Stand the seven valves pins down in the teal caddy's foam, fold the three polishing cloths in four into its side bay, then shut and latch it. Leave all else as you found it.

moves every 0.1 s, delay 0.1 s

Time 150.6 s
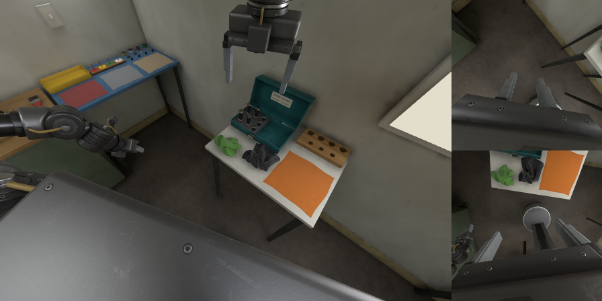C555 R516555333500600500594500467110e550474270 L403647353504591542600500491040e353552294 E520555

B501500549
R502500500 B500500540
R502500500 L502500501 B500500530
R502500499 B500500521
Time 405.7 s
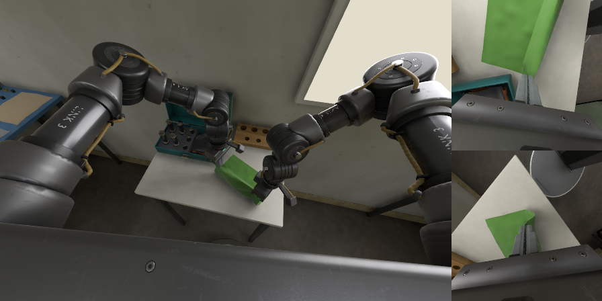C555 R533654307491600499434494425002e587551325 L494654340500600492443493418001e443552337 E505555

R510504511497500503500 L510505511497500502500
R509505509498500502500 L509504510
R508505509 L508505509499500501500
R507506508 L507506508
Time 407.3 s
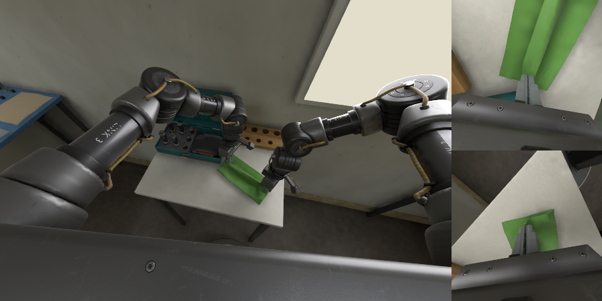C555 R543667318491599496435491425002e598559321 L504667351498600491444491418001e461563333 E505555

R501511501502500495500 L501510502504500498500
R501510501502500496500 L500510501504501498500
R501509500502500496500 L499509500504501498500
R500508500502500497500 L499508500503500499500
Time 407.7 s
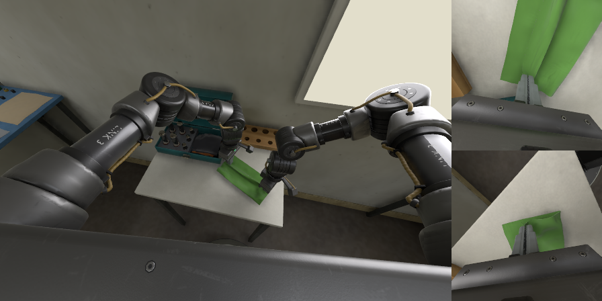C555 R543671319496600499434497425002e594564321 L504671352500600496443497418001e459566333 E505555

L500505500
hold
L500503500500500500500
hold
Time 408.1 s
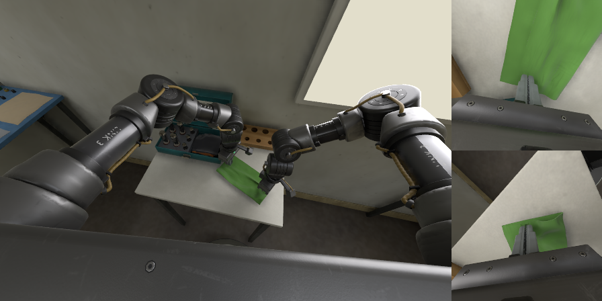C555 R543672320499600501434500425002e592565323 L504673352501600499443500418001e458567334 E505555

hold
R501503501500500500510 L501503501500500500507
R502503502500500500509 L502503502500500500510
R503503503 L502503503
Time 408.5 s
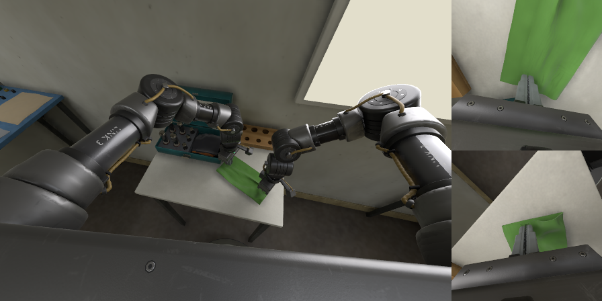C555 R544672319499600501434500425002e592565322 L505673352501600499443500418001e458567334 E505555

R503503504499500500512 L502503503499500500504
R503501504 L502503503
R503502503500500500511 L502503503500500500505
R502502503 L502503503
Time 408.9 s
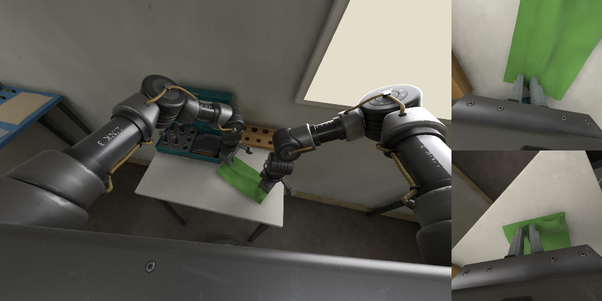C555 R544673320500600500434500425017e593565322 L505673353502600499443500418015e459567333 E505555

R502501503500500500505 L502503503500500500505
R503501504 L502503503
R503502503 L502503503500500500497
hold
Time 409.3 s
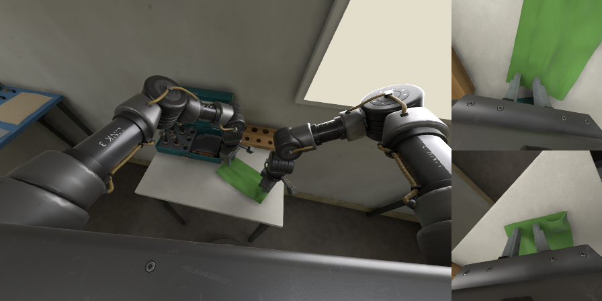C555 R545673321500600500434500425027e594565322 L506673354501600499443500418026e460567333 E505555

R501501502
R501499502 L501500501
R501497501 L501498501
R501493501 L501494501
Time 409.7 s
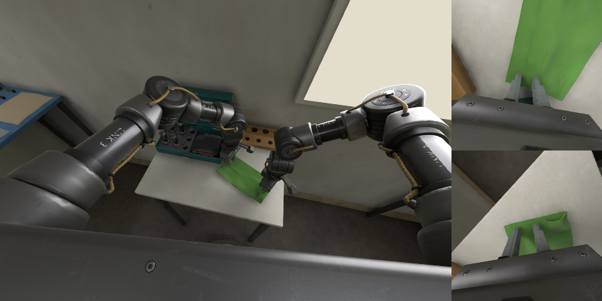C555 R546673322500600500434500425027e594565322 L506673355501600499443500418023e461567333 E505555

R500489500 L500490500
R499488500 L500488500500500500503
R499489499 L500489499
R500492500500501500500 L500492499
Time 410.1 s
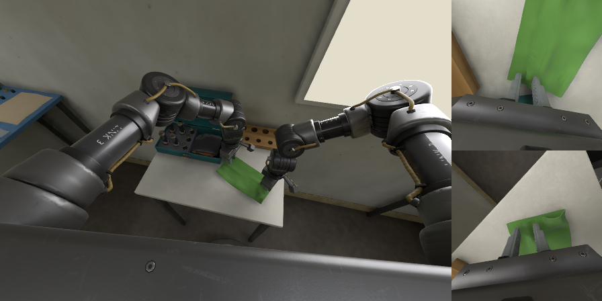C555 R546669322500600500434500425027e594562322 L506669355501600499443500418023e459565333 E505555

R501494502500502500500 L499494499500499500500
R501495503500504500500 L499495497500497500500
R500495504499506500503 L498495494500496499503
R500495505499509500500 L497495492500494499500
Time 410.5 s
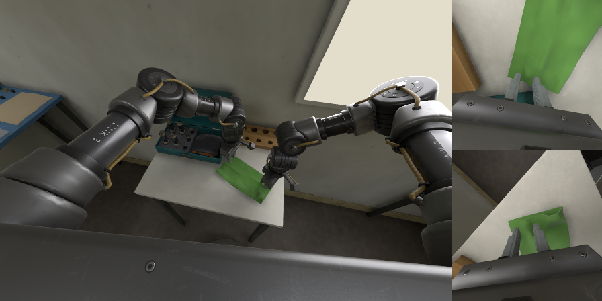C555 R546666322499600501432500426027e595560322 L506667354501600499445500417026e458563333 E505555

R501496506499511500500 L497495491500493499500e492495503
R501496507499512499500 L497496490499492500500
R501496508499514499500 L496496489499491500500
R501496509499515499500 L496496488500490499500
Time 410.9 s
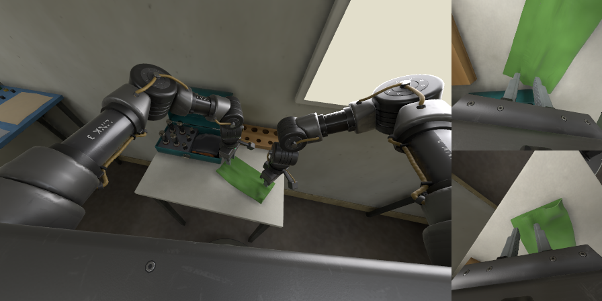C555 R546665324500600499423499436030e596559322 L505665351502600499452500412029e455561335 E505555

R501496509499516500500 L495496488500489499503
R500496509499517500503 L495497487499488499500
R501497510499517500500 L495497486499487499504
R502497510499517499500 L496497486500487499500
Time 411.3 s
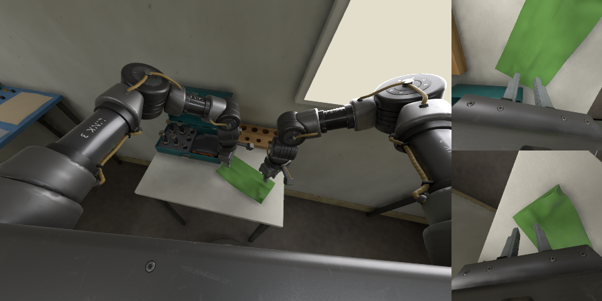C555 R546663328500600498411499454030e596559322 L503663346504600499466500406032e450561335 E505555

R501497510499518499500 L496497486500487499500
R500497509499518499500 L496498486499487499500
R500498508499518499500e497500501 L495498487499487499500
R500499508499517500500e498498501 L495499488500487499500
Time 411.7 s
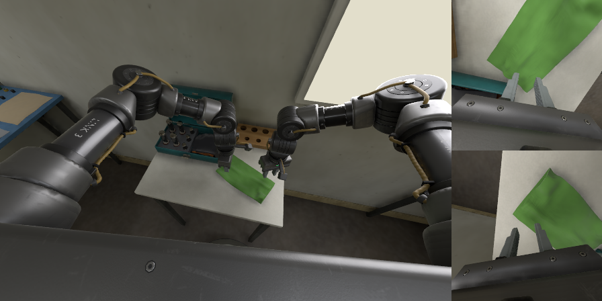C555 R547662332500600496403499477033e596559322 L502662340505600500483500401033e445563336 E505555

R500499507499516500503e500499500 L497498488500487499503
R500499506499515500500 L498499488499487499500
R499499505499515499500 L498499490499487499500
R498500505498514500500 L499501491500487499500
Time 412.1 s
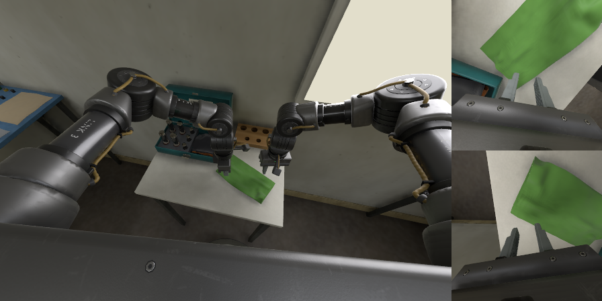C555 R547661335499600495400499499034e596559322 L500662336507600500501500400036e442564336 E505555

R496501504498513500500 L500501491500487500500
R494501505498513501500 L502501491500486500500e504504499
R491502505498514501500 L505501490500485500500e505503499
R490502505498515501500 L507502490500484500500e506504499
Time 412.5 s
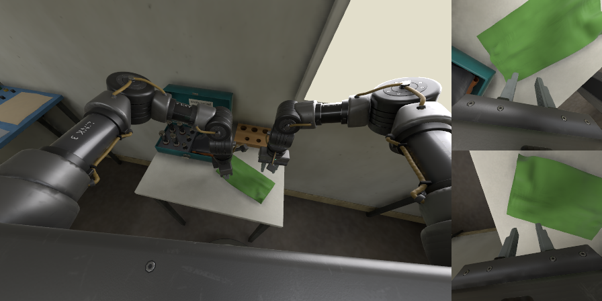C555 R545662336498600492402500518036e595561322 L500662332507600501519500402036e441566336 E505555

R488503505498514501500 L508503490500483500500
R486503505498514501500 L509504490500482499500
R486503506498514501500 L510504490500482499500
R486503505498514501500 L510503490500483500500
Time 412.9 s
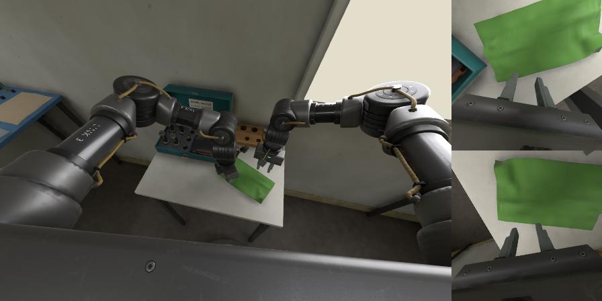C555 R541663339495599490407499537036e592563322 L503663329507600503541500409036e444569335 E505555

R485503505498513501500 L510503490500484500500
R486504505498512501500 L511503491501484500500
R486503505499511501500 L510503491501485500500
R487503504499511501500 L509503492500486500500
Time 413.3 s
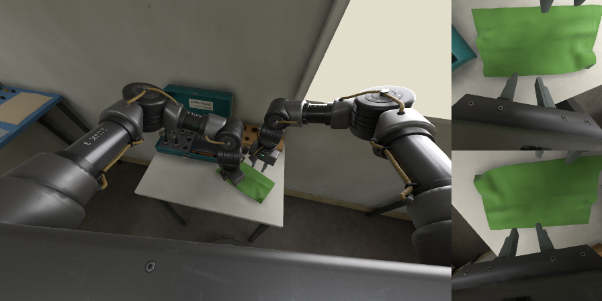C555 R535664341492599488415499553036e587566323 L507664325507600505561500420036e448572334 E505555

R489503503499509500500 L508503493500488499500
R491502503499507500500 L506502495500490499500
R493501503499506500500 L505502496500493500500
L502501498500496500500
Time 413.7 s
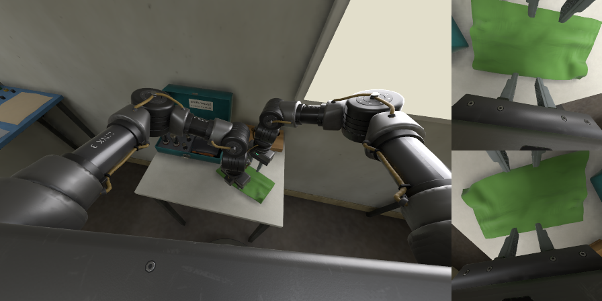C555 R531665342490599488422500563036e584569323 L511665322506600506573500432036e452575332 E505555

hold
R500500500
hold
hold
R499502499 L501502500
